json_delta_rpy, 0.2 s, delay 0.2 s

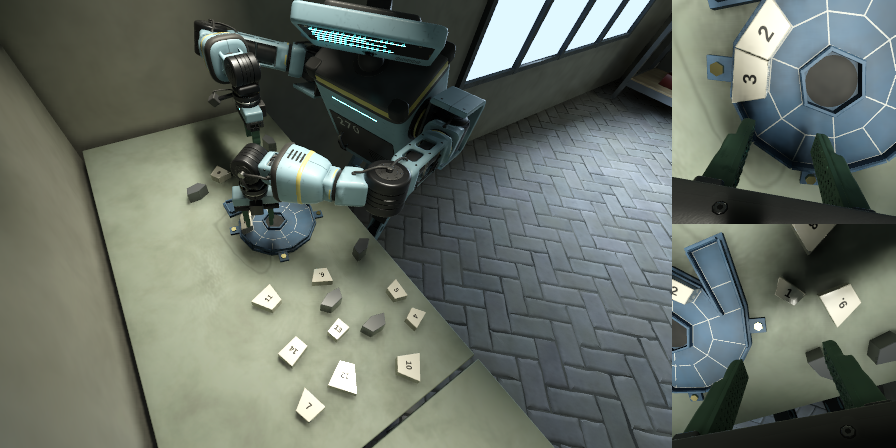R 405 -185 174, 0 0 -100, -37 -93 0, 67. L 551 3 76, 1 -1 -100, -80 60 -1, 51. Base. Camera 859 489 768, -51 -37 -78, -66 75 8

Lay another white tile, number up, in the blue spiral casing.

{"right": {"position": {"x": 18.0, "y": -20.8, "z": -26.0}, "rotation": {"roll": 0.0, "pitch": -0.3, "yaw": -11.6}, "grip": 0.58}, "left": {"position": {"x": -11.6, "y": 54.8, "z": 0.0}, "rotation": {"roll": -0.1, "pitch": 0.2, "yaw": -5.3}}}
